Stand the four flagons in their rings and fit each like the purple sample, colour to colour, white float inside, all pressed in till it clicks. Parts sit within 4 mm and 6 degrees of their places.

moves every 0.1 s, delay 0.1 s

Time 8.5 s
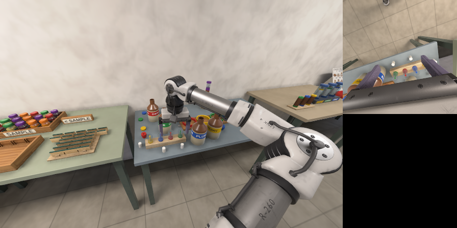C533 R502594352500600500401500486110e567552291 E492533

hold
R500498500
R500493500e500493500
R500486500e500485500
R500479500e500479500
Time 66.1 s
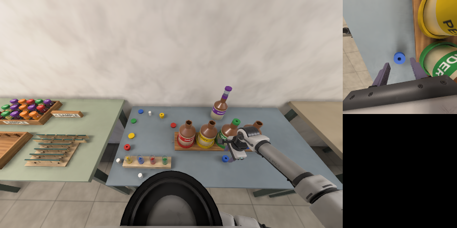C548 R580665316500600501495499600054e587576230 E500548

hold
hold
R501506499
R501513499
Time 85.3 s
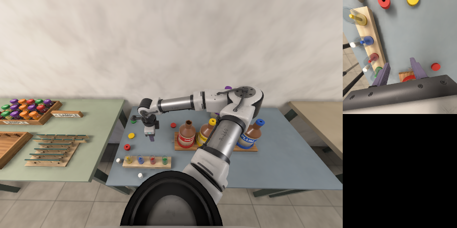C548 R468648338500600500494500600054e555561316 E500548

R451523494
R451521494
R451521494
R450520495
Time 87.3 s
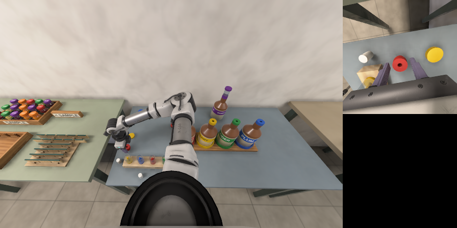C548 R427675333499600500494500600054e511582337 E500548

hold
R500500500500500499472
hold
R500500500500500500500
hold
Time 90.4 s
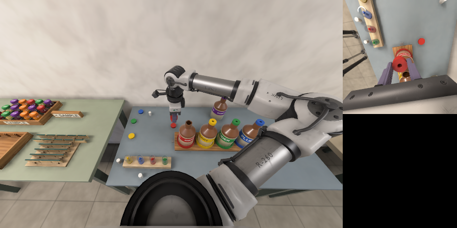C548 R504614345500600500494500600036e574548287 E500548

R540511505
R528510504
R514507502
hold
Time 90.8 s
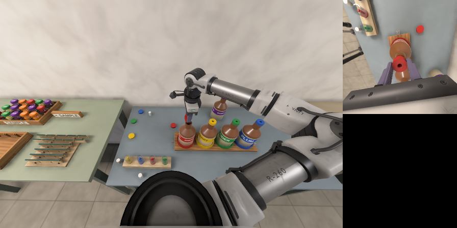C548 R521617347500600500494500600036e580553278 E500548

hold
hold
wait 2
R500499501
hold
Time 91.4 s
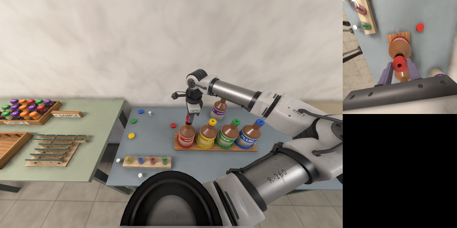C548 R522618347500600500494500600036e580553278 E500548

hold
hold
R500504499
R500509499
R500512499
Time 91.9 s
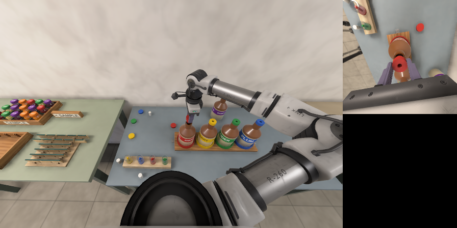C548 R522619348500600500494500600036e580553278 E500548

R500512499
R500513500
R500513500
R500513500
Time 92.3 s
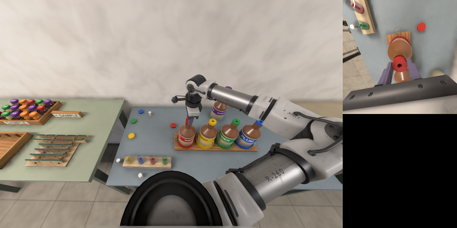C548 R522624347500600500494500600036e581555278 E500548

R500513500
R500515500
R500520500
R500521500
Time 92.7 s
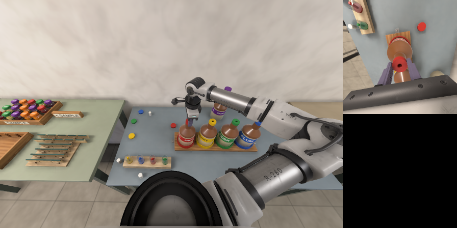C548 R522627348500600501494499600037e581557280 E500548

hold
hold
hold
R500507500
R500501500500501501514
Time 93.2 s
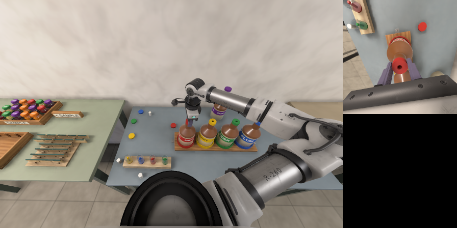C548 R522628348500600501494499600037e581558280 E500548

R500499500
hold
hold
hold
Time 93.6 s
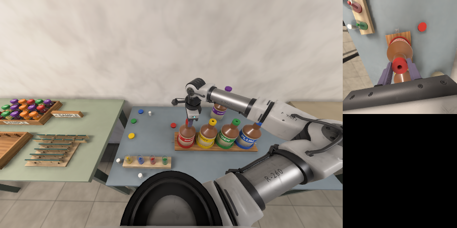C548 R522627347500600501494499600041e581557278 E500548

hold
hold
hold
R499488500
R496476498
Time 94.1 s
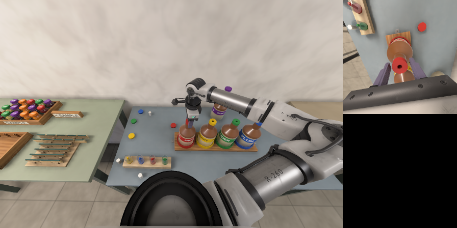C548 R522627347499600501495499600051e581557278 E500548

R483471491
R468476482
R457490477
R453505475
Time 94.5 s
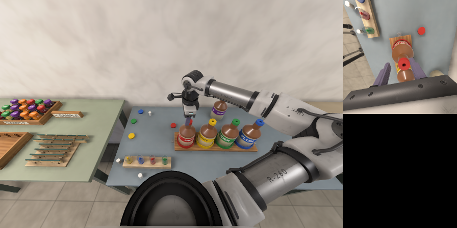C548 R515617344499600501495499600051e579551278 E500548

R453516475
R455523476
R456527477
R456528477
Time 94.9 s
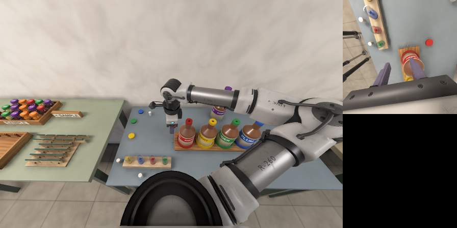C548 R496622333500600501495499600051e574550288 E500548

R457529477
R457529477
R458529477
R458529478
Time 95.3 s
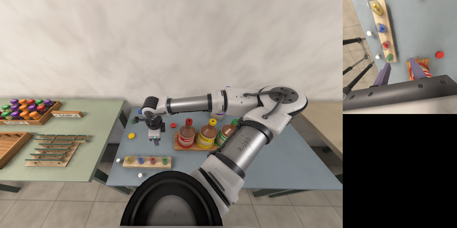C548 R478634323500600501495499600051e564552305 E500548

R458530478e457522541
R460529478
R468525482
R477519488500500500500
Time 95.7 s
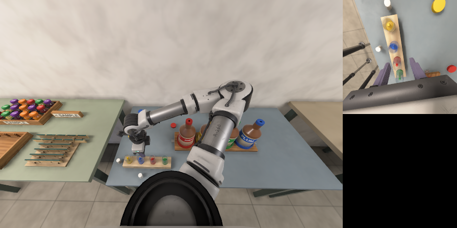C548 R460647313500600500495499600051e546560322 E500548

R488511494
hold
R500500500
hold
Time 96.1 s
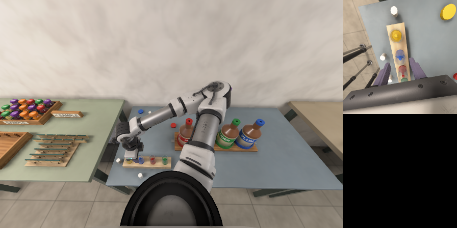C548 R454652310500600500495500600051e538564328 E500548

R500501500
R501510501
R501519501
R501523500
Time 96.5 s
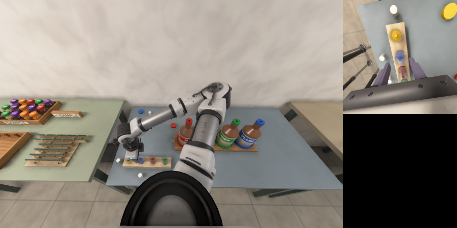C548 R454655310500600500495500600051e538565328 E500548

R500522499
R500517500
R500511500
R500505500
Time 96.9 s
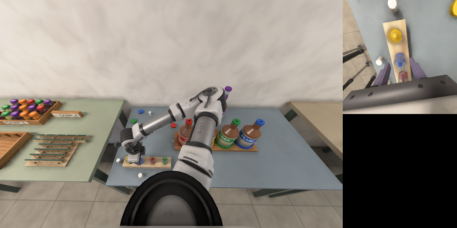C548 R454663310500600500495500600051e536571329 E500548

hold
hold
R500500500500500500475
hold
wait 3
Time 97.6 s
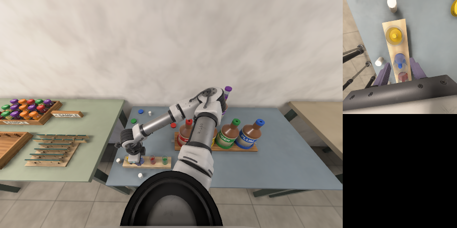C548 R454664310500600500495499600044e536572329 E500548

hold
hold
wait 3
R500488500
R500473501
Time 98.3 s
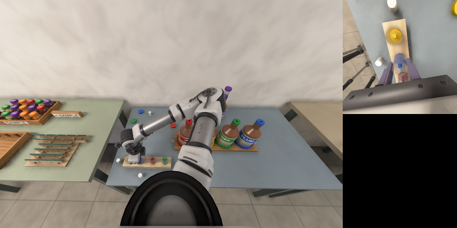C548 R454664310500600500495500600035e536572329 E500548

R502459501
R505452502
R517454507
R530461513
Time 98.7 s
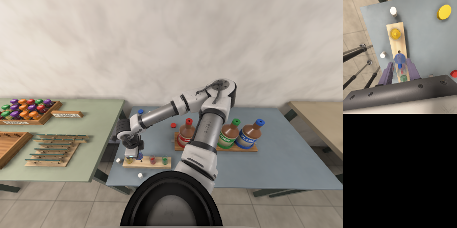C548 R456646311499600501495499600035e540561326 E500548

R540469516
R545475517
R548479517e546493453
R549480517e541497452
